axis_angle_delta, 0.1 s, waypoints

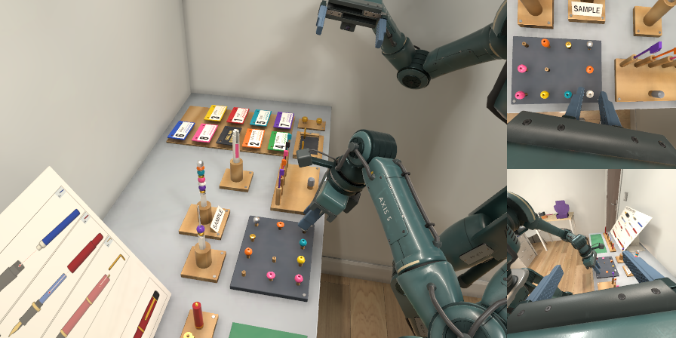R 420 -114 332, -3 96 -27, 99 7 15, 110. L 439 128 44, 43 -6 -90, -13 -99 0, 28. Camera 400 700 593, 20 -77 -61, -96 -26 1

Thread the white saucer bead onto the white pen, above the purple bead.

left position: 0.1 0.2 -1.9
